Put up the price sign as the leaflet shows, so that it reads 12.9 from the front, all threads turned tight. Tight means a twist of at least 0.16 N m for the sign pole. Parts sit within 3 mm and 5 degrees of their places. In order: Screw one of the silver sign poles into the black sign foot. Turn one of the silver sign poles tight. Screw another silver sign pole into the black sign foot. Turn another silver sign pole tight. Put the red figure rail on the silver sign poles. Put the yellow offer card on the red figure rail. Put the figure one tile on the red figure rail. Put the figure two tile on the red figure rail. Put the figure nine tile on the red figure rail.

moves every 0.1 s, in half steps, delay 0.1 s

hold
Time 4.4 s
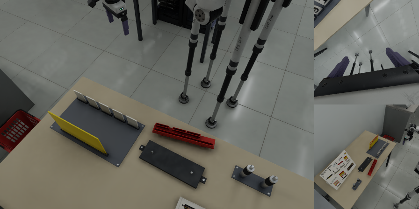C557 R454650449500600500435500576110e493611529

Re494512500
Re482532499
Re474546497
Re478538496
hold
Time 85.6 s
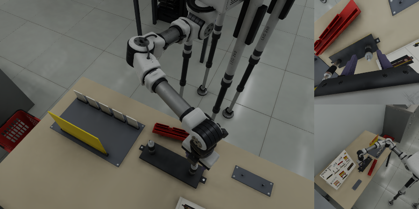C557 R532686310501600500576500435058e482627387

R519510555500418500500
R514516556500418500500
R506516553501416498500
R499514551501416498500
R489514551500418500500
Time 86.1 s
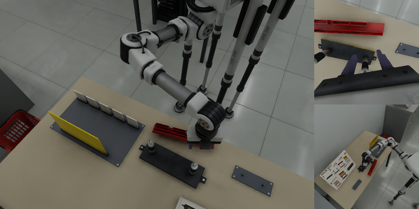C557 R536688325500600499600500506058e475629393

R478516550500418500500
R471516548501416498500e463528544
R465516545501420498500e465532545
R464518540500426500500
R470522535500436500500
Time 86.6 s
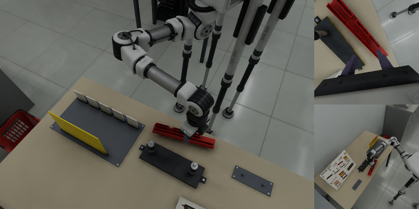C557 R530692338501600499568500574058e466635404

R476524529502448501500
R482526520502464501500
R489526511500478500500
R495518505500490500500
hold
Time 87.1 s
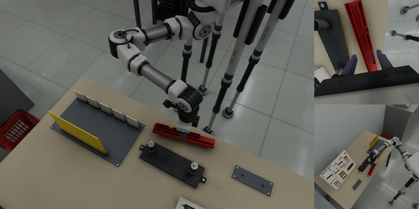C557 R524698344501600499531500595058e461640412

R500500500500500500500
hold
hold
R500516500
R500534500499500502500
R500548500
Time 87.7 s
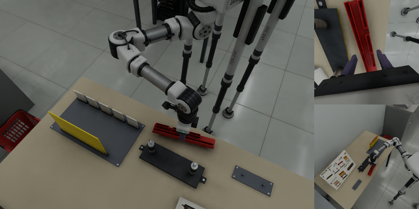C557 R524701345501600500530500595058e461641412

R500552500
R500546500
R500534500
R499518502
hold
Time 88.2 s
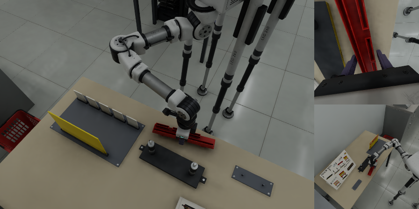C557 R524713345500600499530500595058e461646411

hold
R500500500500500500472
hold
hold
hold
hold
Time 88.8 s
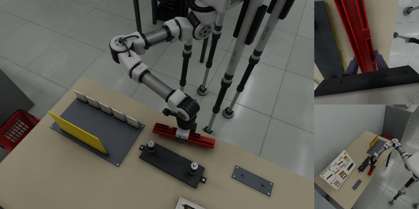C557 R523713345500600499530501595044e461647411

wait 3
R500496500
R500484500e501488498
R500468500e501472498
R501456498e501456498
R500448500e501448498
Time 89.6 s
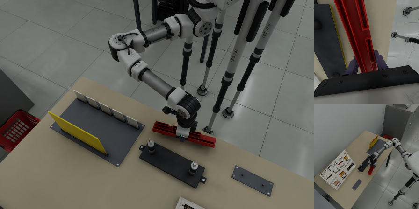C557 R523708345500600499530501595043e461644411

R500438500e500444500
R500442500e500448500
R500450500e501452498
R500454500e501454498
R500454500e501454498
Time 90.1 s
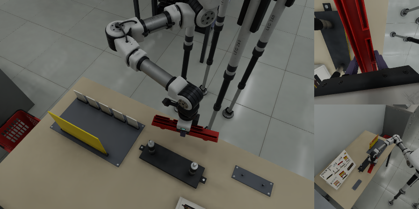C557 R524694345500600499530501595043e461630411

R500458500e501456498
R500468500e501460498
R500482500
hold
hold
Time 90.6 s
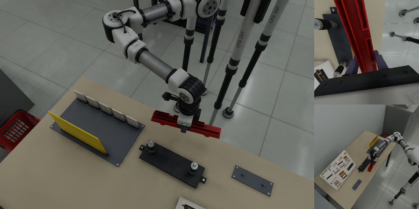C557 R524686345500600499530501595043e461620411

hold
hold
R501496498
R499490489500502500500
R496482476500506500500
R495472464500512500500
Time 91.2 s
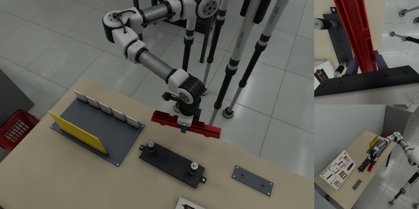C557 R523685344500600499530500595043e462620411

R493466455500514500500
R492462444500514500500
R492464438500516500500
R491470442500514500500
R491478450499512502500
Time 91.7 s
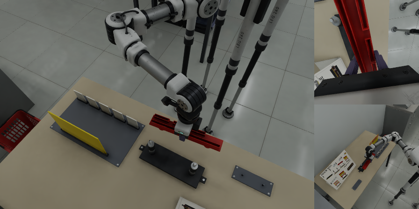C557 R522676331501600500542500591043e466616403

R491488463
R495496474500504500500
R495500486
R499500496
hold
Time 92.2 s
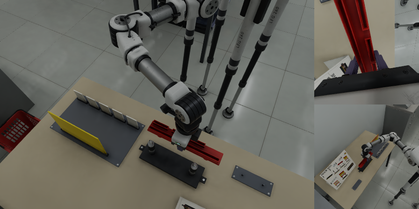C557 R520674322500600500548500588043e470614397

hold
hold
R484500491
R469502485498500499500
R461504481
R461506481498500501500
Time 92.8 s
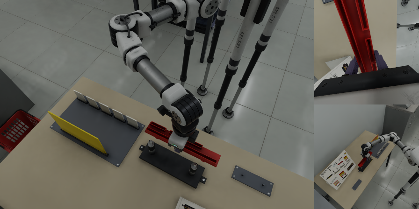C557 R517674320500600500548500588043e469615398

R471516486
R482526491
R491528495
R498526499
R500522500
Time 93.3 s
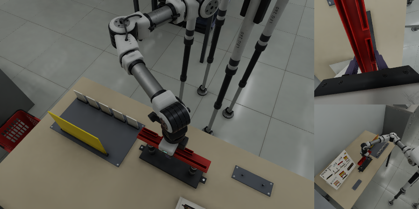C557 R510679317500600499548501588043e469617398

R500520500
R500518500
R500518500
hold
hold
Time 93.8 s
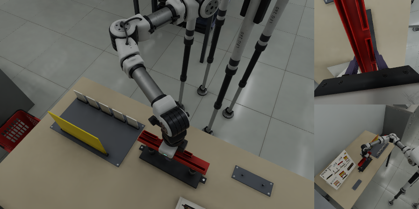C557 R510685317500600499548501588043e469620398

R500504500500500500519
hold
hold
hold
hold
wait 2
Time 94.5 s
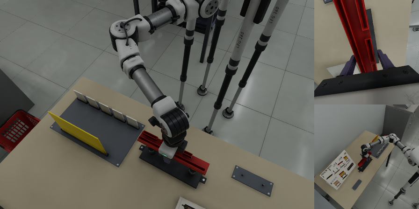C557 R510686317500600499548501588062e469620398

hold
R500482500
R500462500
R500444500
R500436500
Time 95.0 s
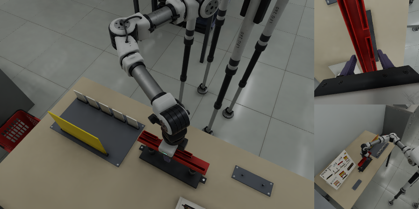C557 R510680317500600499548501588062e469618398

R500438500
R500450500
R500470500
hold
hold
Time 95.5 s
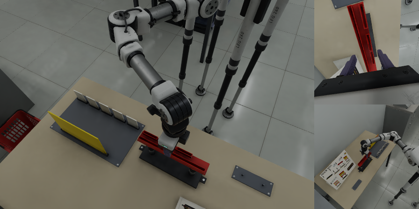C557 R510668317500600499548501588062e469611399

hold
B501498500
B503492500
B505484500
B507477500
B510470500
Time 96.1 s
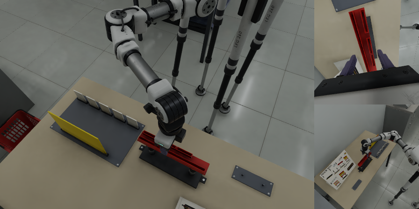C557 R506668319500600499548501588062e466611400

B512465500
B513462500
B513462499
B512463499
B511467500
